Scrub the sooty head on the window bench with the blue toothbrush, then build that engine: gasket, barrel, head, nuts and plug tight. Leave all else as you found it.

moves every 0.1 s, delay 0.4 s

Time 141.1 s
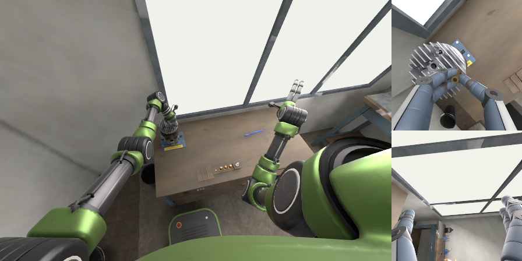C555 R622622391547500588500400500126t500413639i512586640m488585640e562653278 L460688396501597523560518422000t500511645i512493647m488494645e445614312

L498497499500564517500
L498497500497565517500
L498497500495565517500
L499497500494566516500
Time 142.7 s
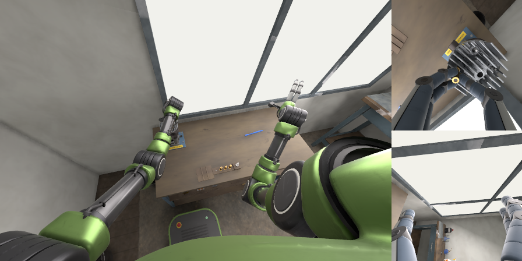C555 R622622391547500588500400500126t500413639i512586640m488585640e562653278 L459687397500600497449503586000t500511645i512494646m488495645e453629298

hold
hold
L498497498500495500500t500491497i500510496m500504499
L498497498501489500500t500497499i500503499m500501500
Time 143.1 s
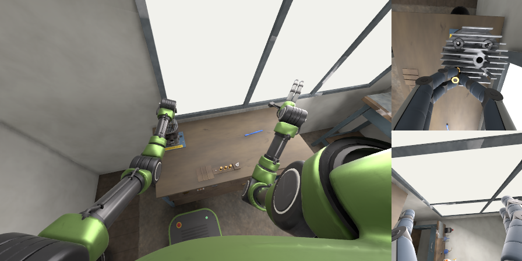C555 R622622391547500588500400500126t500413639i512586640m488585640e562653278 L460687398499600496486504599000t500511645i512493646m488494645e451631296

L498496497502474500500t500501500i500499500m500499500
L498497496503459500500t500502499i500498499m500498499
L498497496504446500500t500503499i500497499m500498499
L498499497505439499500t500504500i500495500m500498499
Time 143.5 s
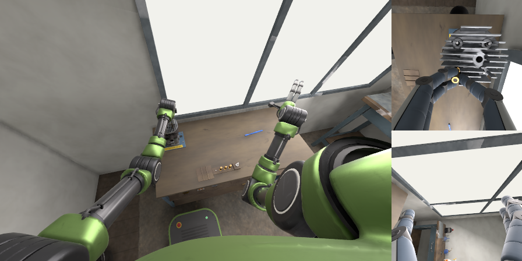C555 R622622391547500588500400500126t500413639i512586640m488585640e562653278 L460687398499600496483504598000t500511645i512493647m488494646e451631296

L498499497506435498500t500507500i500489500m500492500
L499498497507433497500i500491500m500491500
L499497497508433495500t500502500i500495500m500492500
L498497497508433493500m500497500
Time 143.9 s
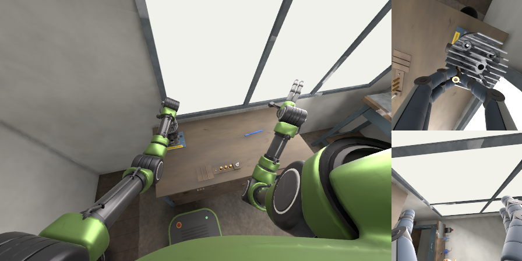C555 R622622391547500588500400500126t500413639i512586640m488585640e562653278 L459686397501600499438501578007t500515645i512491646m488490646e454628299

L498497496508434491500m500500501
L498497496508434489500
L499497495508434487500m500501500
L499497496507435485500
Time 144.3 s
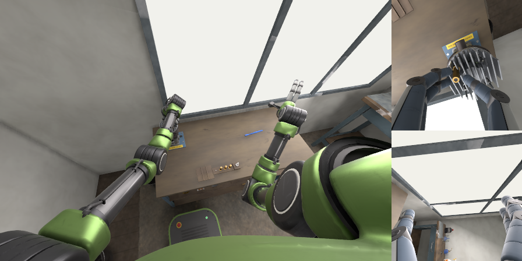C555 R622622391547500588500400500126t500413639i512586640m488585640e562653278 L459686397503599510400502509021t500520645i512482646m488481646e457619306

L499497496505435484500
L499498497503435483500
L500498497500436483500
L499498498498436483500
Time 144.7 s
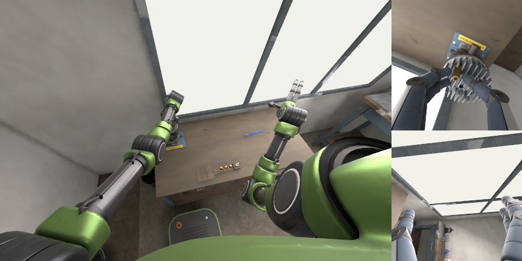C555 R622622391547500588500400500126t500413639i512586640m488585640e562653278 L459686397504597523425518436020t500519645i512482646m488481647e455613311

L500499498495436483500
L500500499493435484500
L500500499491435485500
L500500500490435486500
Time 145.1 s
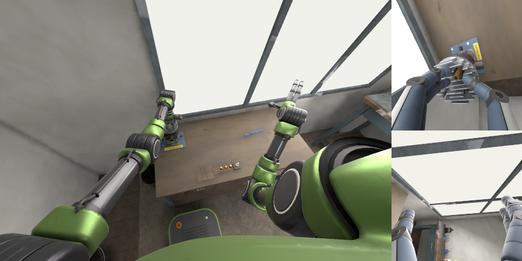C555 R622622391547500588500400500126t500413639i512586640m488585640e562653278 L460685397502596529506528404020t500519645i512482646m488482646e449613312

L500500500490434488500
L500501499490434490500
L499501499491434492500
L499501499492434493500
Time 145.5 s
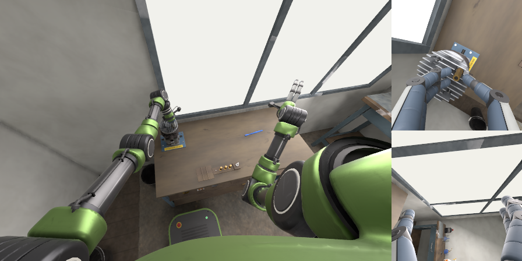C555 R622622391547500588500400500126t500413639i512586640m488585640e562653278 L460686397500598520577513437020t500519645i512482646m488482646e444615311

L500500500493433495500
L500500499495433496500
L500500499496433497500
L499500499498436498500
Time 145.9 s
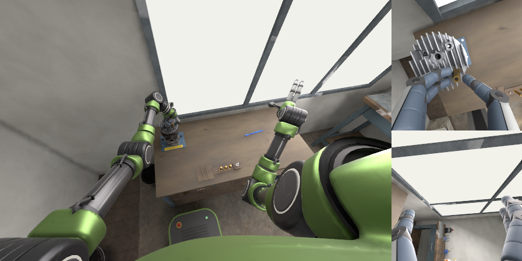C555 R622622391547500588500400500126t500413639i512586640m488585640e562653278 L460686397499600507599500512020t500519645i512482646m488482646e442623304

L500499500499450499500
L500499500500467500500
L500500499500484500500
L500500499500493500500
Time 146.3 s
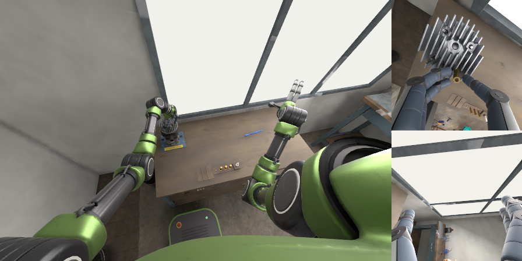C555 R622622391547500588500400500126t500413639i512586640m488585640e562653278 L460687397499600500567500574020t500519645i512482646m488482646e445631296

hold
L499499498
hold
L499499498500501500500t500496500i500503500m500504500
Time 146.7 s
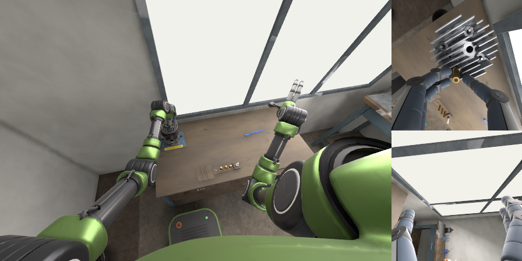C555 R622622391547500588500400500126t500413639i512586640m488585640e562653279 L460687398500600500534500594020t500519645i512482646m488482646e447633295

L499499498500503500500i500504500
L499499499500506500500t500496500i500504500m500505500
L499499499500508500500t500496500i500504500m500505500
L499499499501512500500t500496500i500504500m500505500
L499499497501528500500t500495500i500504500m500505500
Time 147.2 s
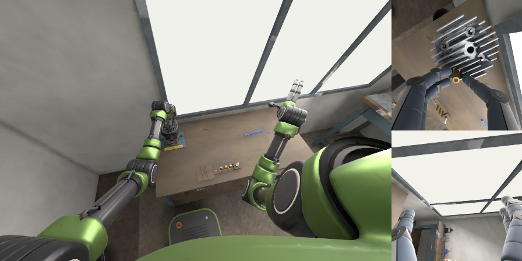C555 R622622391547500588500400500126t500413639i512586640m488585640e562653279 L460687398500600500535500594015t500517645i512484646m488484646e447633295

L500499497502547500500t500501500i500504500m500505500
L500499497503561501500i500504500m500505500
L500499497505566501500i500505500m500499500
L500498497506567502500i500505500m500498500
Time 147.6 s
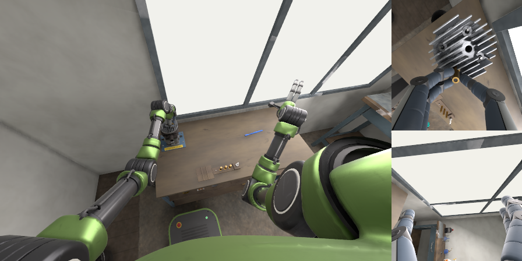C555 R622622391547500588500400500126t500413639i512586640m488585640e562653278 L460687398499600500549500587007t500513646i512489646m488490647e446632295

L500498497507567503500t500497499i500501499m500502499
L500498497508567505500t500491497i500504497m500508497
L500498496509566506500t500487494i500508495m500511496
L500498496510566508500t500488495i500508496m500508497
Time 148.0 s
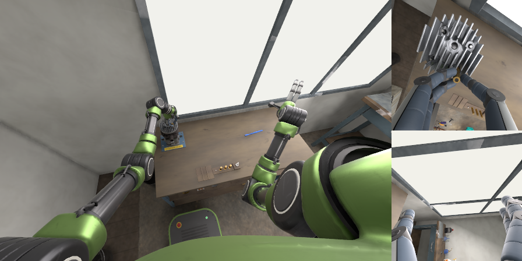C555 R622622391547500588500400500126t500413639i512586640m488585640e562653279 L460687397499600504592500539006t500515646i512492647m488492647e443626302

L499498496511566510500t500491497m500504499
L498498496510566512500t500492497
L498498497509565514500t500491497i500510496m500504499
L498498497507565516500t500491496m500505498
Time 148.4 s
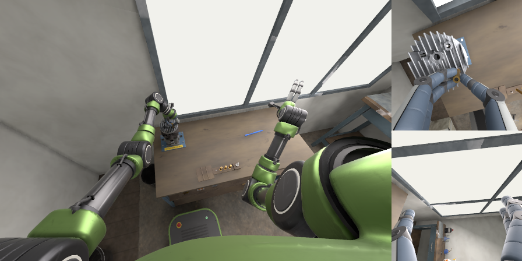C555 R622622391547500588500400500126t500413639i512586640m488585640e562653278 L460687397500599515592506460002t500513645i512492646m488496645e443616310

L498497498505564517500t500490496i500511495
L498497498503564517500m500506497
L498497499500564517500i500512495
L498497499497565517500
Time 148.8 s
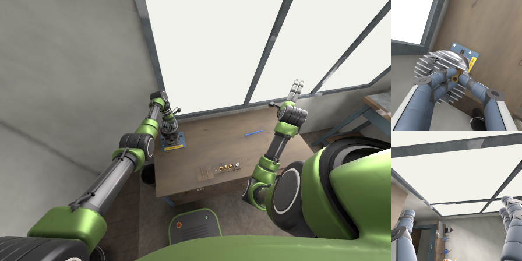C555 R622622391547500588500400500126t500413639i512586640m488585640e562653278 L460687396502596527524526406001t500512644i512492646m488496646e448612313

L499497500495565517500
L499497500493566515500
L499497500492566514500
L499497500492566512500
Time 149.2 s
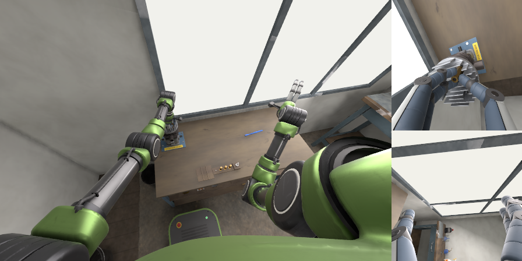C555 R622622391547500588500400500126t500413639i512586640m488585640e562653278 L459687397504597526447524419000t500512644i512493646m488496646e454612312

L499497500493566511500
L499497500493566508500
L499497499493567507500
L499497499494567505500
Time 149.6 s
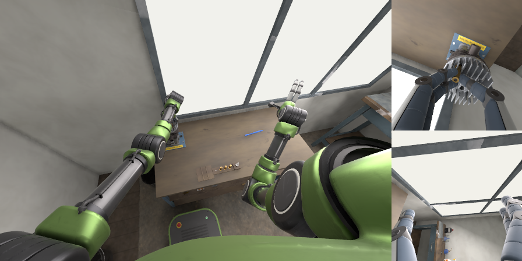C555 R622622391547500588500400500126t500413639i512586640m488585640e562653278 L459687397504599513402506482000t500512645i512493646m488496646e457616309

L499497499495567503500
L499497499495567501500
L499497499496563500500
L499497499498544499500
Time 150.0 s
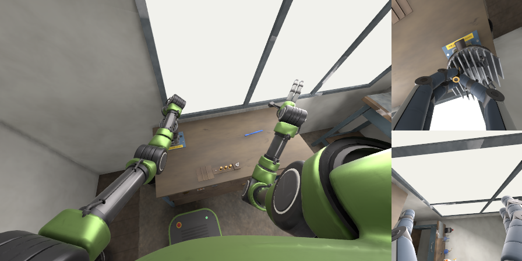C555 R622622391547500588500400500126t500413639i512586640m488585640e562653278 L460687397502600503414500550000t500512645i512493646m488496646e456626301

L499497499499522499500
L498497499500507499500
hold
hold
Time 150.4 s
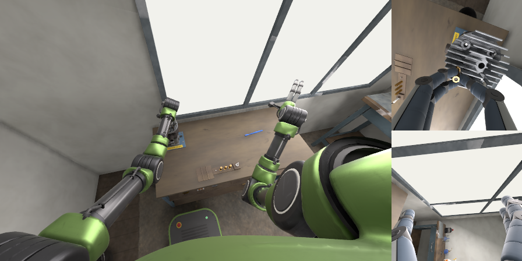C555 R622622391547500588500400500126t500413639i512586640m488585640e562653278 L460687398499600496474504597000t500512645i512493646m488496646e451631296

L498497498500495500500t500492497i500509496m500505498
L498497498500488500500t500497499i500503499m500502499
L498497498502474500500t500501500i500499500m500499500
L498497497503459500500t500502500i500498500m500498500
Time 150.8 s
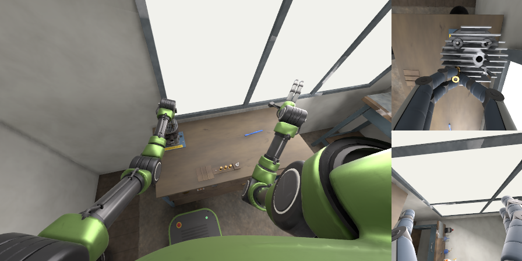C555 R622622391547500588500400500126t500413639i512586640m488585640e562653278 L460687398499600496486504599000t500511644i512493646m488496646e451631296

L498498496504446500500t500504500i500497500m500498500
L498498496505438499500t500504500i500496500m500497499
L498499497506434498500t500508500i500490500m500490499
L498499497507433497500m500489499
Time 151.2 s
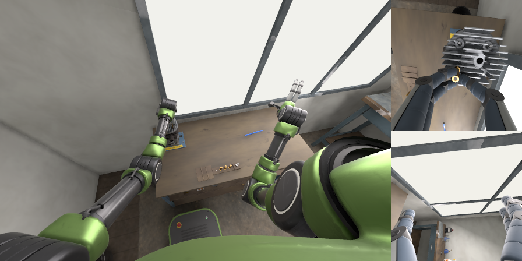C555 R622622391547500588500400500126t500413639i512586640m488585640e562653278 L459687398500600497468503595003t500512645i512492647m488493647e452630297

L498498497508433495500t500502501i500495500
L498498496508433493500m500497501
L499497496509434491500m500501501
L499496496508434489500t500499500
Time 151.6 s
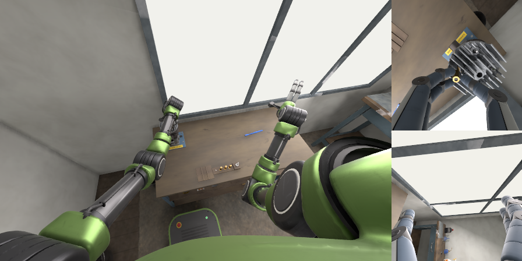C555 R622622391547500588500400500126t500413639i512586640m488585640e562653279 L459686398502600503412500548016t500519645i512485647m488486646e456623303

L499496496508435487500
L499497496507435485500
L499498496505435484500
L499498496503435483500
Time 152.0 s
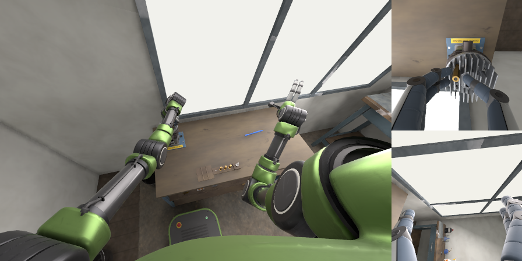C555 R622622391547500588500400500126t500413639i512586640m488585640e562653278 L459686397503599516405508470021t500520646i512482647m488481647e457615309

L499498497500436483500
L499499497498436483500
L500498499495435483500
L500499499493435484500
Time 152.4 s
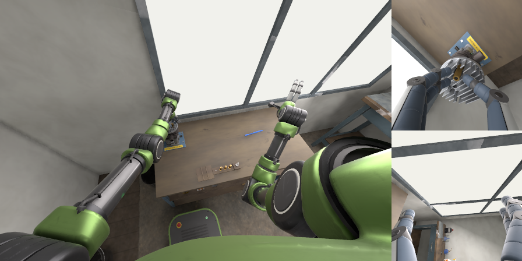C555 R622622391547500588500400500126t500413639i512586640m488585640e562653278 L460686397503596528457526413020t500520646i512482647m488482647e452613312

L500499499491435485500
L500501499490435486500
L500501500490434488500
L500501500490434490500
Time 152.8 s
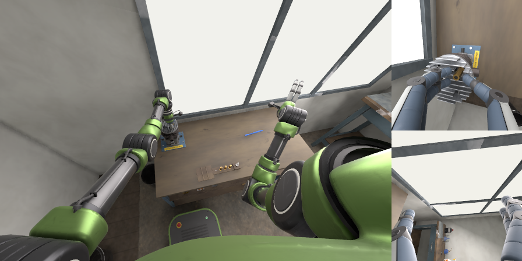C555 R622622391547500588500400500126t500413639i512586640m488585640e562653278 L460685397501596527536524410020t500520646i512482647m488482647e447613312

L499500500491434492500
L499500499492434493500
L500501499493433495500
L500500499495433496500
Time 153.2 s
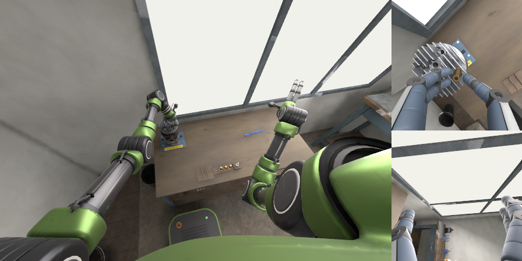C555 R622622391547500588500400500126t500413639i512586640m488585640e562653278 L460686397499599513596505472020t500520646i512482647m488482647e443618309

L500500499496433498500
L499500499498436499500
L500500500499450499500
L500500500500467499500
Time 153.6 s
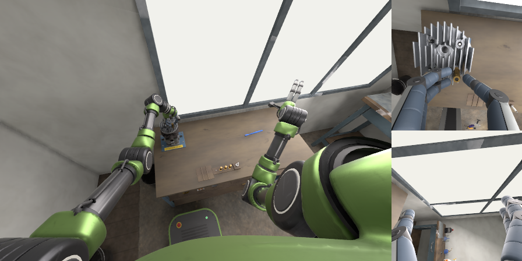C555 R622622391547500588500400500126t500413639i512586640m488585640e562653278 L460687398499600502586500550020t500520646i512482647m488482647e444628300

L500500499500484500500
hold
hold
hold
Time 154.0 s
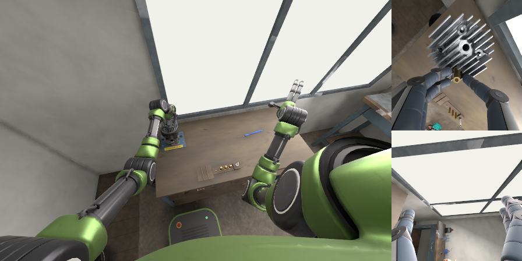C555 R622622391547500588500400500126t500413639i512586640m488585640e562653279 L460687398500600499543501591020t500520646i512482647m488482647e446633295

hold
L499499498500503500500t500494500i500505500m500505500
L499499498500505500500
L499499499501507499500t500494500i500506500m500506500
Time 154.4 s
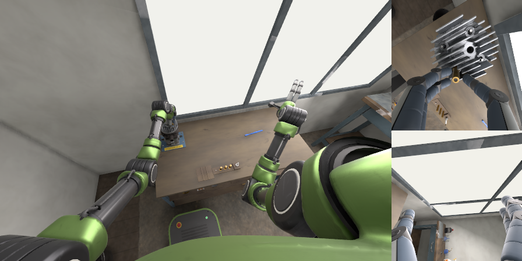C555 R622622391547500588500400500126t500413639i512586640m488585640e562653278 L460687398499600499534501594020t500520646i512482647m488482647e447633295

L499499499501512500500t500494500i500506500m500506500
L499499498501528500500t500499500i500506500m500506500
L500499497502547501500i500506500m500506500
L500499497503560501500t500498499i500504499m500501499
L500499497504566501500t500492497i500503498m500502498
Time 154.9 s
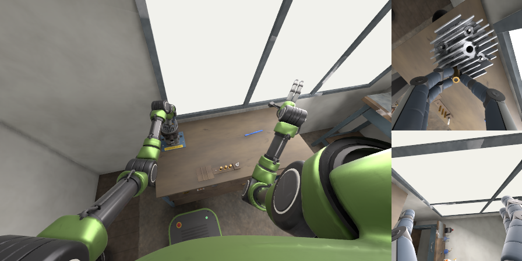C555 R622622391547500588500400500126t500413639i512586640m488585640e562653278 L460687398500600500540500592009t500514646i512488647m488488647e446633295

L500498497506567502500t500487495i500506496m500506497
L500498497507567503500t500485493i500509495m500509496
L499498496508567505500t500486494
L498497496509567507500m500507497
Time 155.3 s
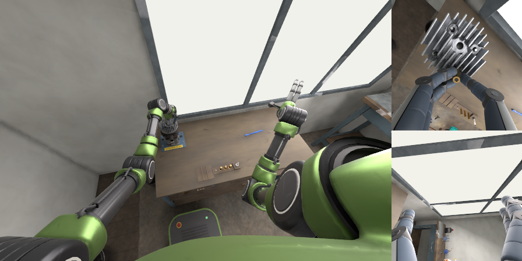C555 R622622391547500588500400500126t500413639i512586640m488585640e562653279 L460687397498600502582500557004t500514646i512492647m488492647e443628300

L498497496510566509500
L498497496511566510500t500488495
L498497496510566512500t500489495i500509496m500506497
L497497497509565514500t500488495i500510496m500507497
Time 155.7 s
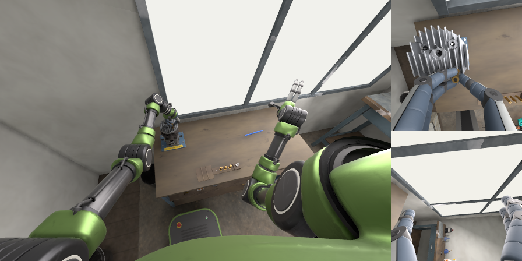C555 R622622391547500588500400500126t500413639i512586640m488585640e562653278 L460687397499599512598503479000t500511645i512493646m488494645e443618308

L497497497507565516500
L497497498506565517500
L498497499503565518500i500511495
L498497500501565518500
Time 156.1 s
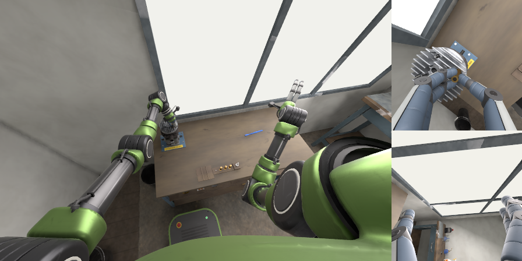C555 R622622391547500588500400500126t500413639i512586640m488585640e562653278 L460688396502597526543522413000t500510645i512492646m488494646e446613312

L498496501498565518500
L499496501496565517500
L499496501494565516500
L499496501493566515500
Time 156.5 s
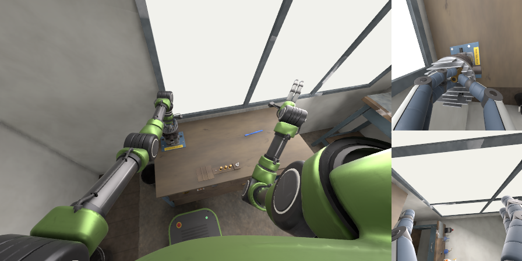C555 R622622391547500588500400500126t500413639i512586640m488585640e562653278 L459687396505596527465527410000t500510645i512492646m488493646e452612312

L500496501493567513500
L500496501493567511500
L500496501493567509500
L500496500494567507500i500508496
